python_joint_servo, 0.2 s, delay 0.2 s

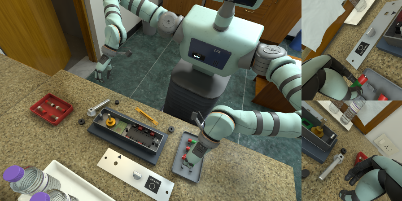R joints 67 110 -52 133 85 -67 86, 487 -350 112, 0 0 -100, 99 -15 0, 18, tips 13 23 104, 20 54 105, 6 54 105. L joints 102 61 -82 106 86 -79 92, 601 132 73, -8 1 -100, -99 9 8, 3, tips 13 -29 104, 13 -51 105, 5 -37 56. Torso joints 118. Base. Camera 852 72 646, -56 -27 -79, -52 85 8
right.servo_j([1.171, 1.919, -0.901, 2.318, 1.486, -1.167, 1.494])
right.gripper.move(0.018)
right.move_thumb(0.013, 0.023, 0.104)
right.move_index(0.020, 0.054, 0.105)
right.move_middle(0.006, 0.054, 0.105)
left.servo_j([1.786, 1.070, -1.431, 1.845, 1.508, -1.379, 1.605])
left.gripper.move(0.003)
left.move_thumb(0.013, -0.029, 0.104)
left.move_index(0.013, -0.051, 0.105)
left.move_middle(0.005, -0.037, 0.056)
torso.move(0.118)
base.move(0.000, 0.000, 0.000)

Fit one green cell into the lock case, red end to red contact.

right.servo_j([1.170, 1.919, -0.901, 2.317, 1.486, -1.166, 1.493])
right.gripper.move(0.019)
right.move_thumb(0.013, 0.024, 0.104)
right.move_index(0.020, 0.055, 0.105)
right.move_middle(0.006, 0.056, 0.105)
left.servo_j([1.850, 0.895, -1.339, 1.575, 1.893, -1.408, 0.914])
left.gripper.move(0.000)
left.move_thumb(0.014, -0.036, 0.102)
left.move_index(0.014, -0.044, 0.103)
left.move_middle(0.005, -0.037, 0.054)
